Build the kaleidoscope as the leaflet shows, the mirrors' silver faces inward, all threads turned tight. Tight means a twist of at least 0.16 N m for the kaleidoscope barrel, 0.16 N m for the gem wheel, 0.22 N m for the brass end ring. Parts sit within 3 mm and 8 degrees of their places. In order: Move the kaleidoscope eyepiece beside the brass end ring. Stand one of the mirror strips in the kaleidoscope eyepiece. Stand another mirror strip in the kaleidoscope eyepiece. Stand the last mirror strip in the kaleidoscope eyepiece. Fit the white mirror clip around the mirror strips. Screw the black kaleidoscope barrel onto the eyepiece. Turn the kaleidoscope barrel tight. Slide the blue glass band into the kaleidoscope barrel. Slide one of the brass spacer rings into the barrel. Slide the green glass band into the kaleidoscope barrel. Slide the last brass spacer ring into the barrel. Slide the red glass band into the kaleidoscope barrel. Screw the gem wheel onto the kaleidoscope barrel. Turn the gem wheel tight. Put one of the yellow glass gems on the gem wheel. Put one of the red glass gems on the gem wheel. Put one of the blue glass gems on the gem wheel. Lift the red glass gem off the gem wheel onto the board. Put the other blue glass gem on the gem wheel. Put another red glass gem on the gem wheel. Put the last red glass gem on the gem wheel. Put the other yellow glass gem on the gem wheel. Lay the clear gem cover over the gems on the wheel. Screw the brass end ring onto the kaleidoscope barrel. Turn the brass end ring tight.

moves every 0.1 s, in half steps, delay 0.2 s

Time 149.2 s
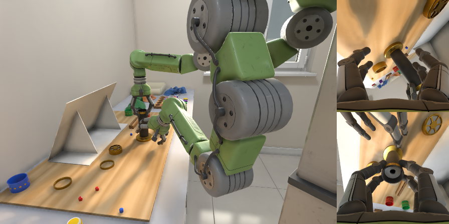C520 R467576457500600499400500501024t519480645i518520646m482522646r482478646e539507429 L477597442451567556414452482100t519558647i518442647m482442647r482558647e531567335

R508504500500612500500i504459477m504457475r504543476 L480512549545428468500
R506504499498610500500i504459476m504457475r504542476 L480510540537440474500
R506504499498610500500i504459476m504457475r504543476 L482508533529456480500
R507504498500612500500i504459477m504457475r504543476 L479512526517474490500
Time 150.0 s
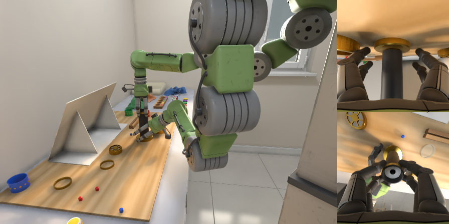C520 R467576458499600500511500599024t519480645i518520646m482522646r482478646e539507429 L467604458434562543445500416100t519558647i518442647m482442647r482558647e526569356

R505504495500568500500t499520491i503469486m503468485r503532485 Lt500487500i500511500m500511500r500488500
R505502497498536500500t500506498i501490497m501490497r501510497 Lt500491500i500512500m500511500r500488500
R503498497t500499500i500501500m500500501r500499500 L502502499t500506500i500501500m500501500r500499500
R503498497500502500500t500499500m500501500r500499500 Lt500492500i500520499m500518499r500483499
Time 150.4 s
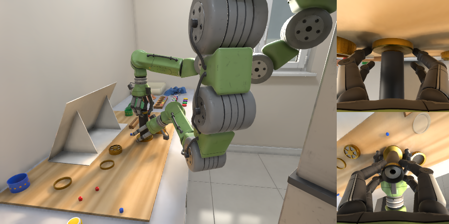C520 R467576458499600500565500576025t519480645i518520646m482522646r482478646e540514429 L466605458434562543445500416084t519548647i518449647m482451647r482548647e525569356

R503500497500494500500t499499500i500501500m500501500r500499500 Lt500477498i500538494m500536493r500465493
R502500499500470500500t499498500i500501500m500501500r500499500 Lt500467494i500550487m500546486r500454486
R502498499500442500500t499494500i500507500m500505500r500494500 Lm500531489r500469489
R502498499500414500500t500492500i500508500m500507500r500493500 Lt500465493m500516494r500482493
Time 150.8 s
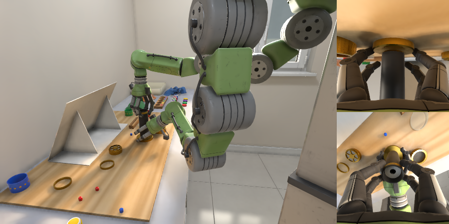C520 R467576457499600500562501578030t519477646i518523646m482525646r482475646e540514429 L466605459434562543445500416079t518548647i518453646m482478644r482522644e525569356

R502498499500396500500m500507500e497520503 Lt500473496i500538493m500505499r500495499e500498500
R502498500500388500500t500498500i500503500m500502500r500498500 Lt500480498i500530496m500497501r500504501
R502498500500388502500 Lt500484499i500524498m500493502r500509502
R502498500500388502500r500501500 Lt500487500i500520499m500490503r500511503
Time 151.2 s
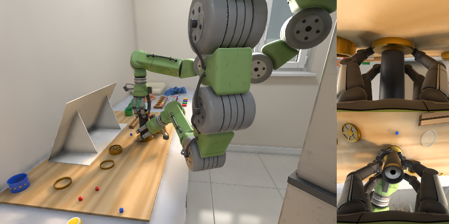C520 R467576457500600500500500600046t519469646i518531646m482532647r482468646e539518429 L466605458435562543445500416078t519547646i518453646m482482643r482518643e525569356

R504500499500388500500 Lt500489500i500517499m500490502
R502498499500388500500 Lt500491500i500515499m500492501r500507501
R502498499500388500500 Lt500491500i500513500m500494500r500505500
R502500499500388500500e495514503 Lt500492500i500512500m500495500r500505500e500498502
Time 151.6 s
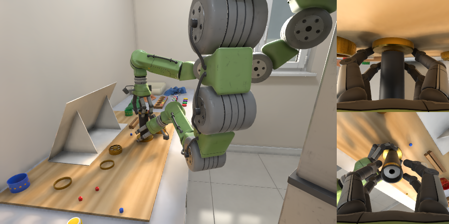C520 R467576457500600499425500566046t518469646i518531646m482531647r482469646e539520429 L466605458434562543445500416080t519548646i518452646m482471646r482528646e525569356

R502500499500386500500t500500501 Li500513500r500503500
R502498500500386500500 Lt500488500i500518499m500504500r500496500
R502498500500388500500 Lt500484499i500525498m500510499r500489498
R502498499500388500500 Lt500480498i500530496m500515497r500485497
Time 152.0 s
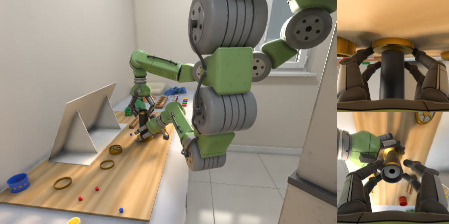C520 R467576457500600499401500487046t518469646i518531646m482531647r482469646e538523429 L466605458434562543445500416080t519548646i518452646m482466646r482533646e525569356

R502498499500388500500 Lt500481499i500527497m500509498r500491498
R502498499500388500500 Lt500485499i500522498m500499500r500501500
R504500499500388500500 Lt500488500i500518499m500492502r500508502
R504498499500388500500 Lt500490500i500516499m500490502r500509502
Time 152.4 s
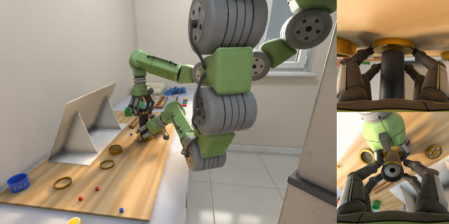C520 R467576457501600500444500417046t518469647i518531646m482531647r482469646e538524429 L466605458434562543445500416079t519548646i518452646m482479644r482521644e525569356

R502498500500388500500 Lt500491500i500514500m500492502r500508502
R502500499500386500500 Lt500492500i500513500m500494501r500506501
R502498499500392500500 Li500512500m500495500r500505500
R502498499500410500500 Lt500491500i500514500m500499500r500501500
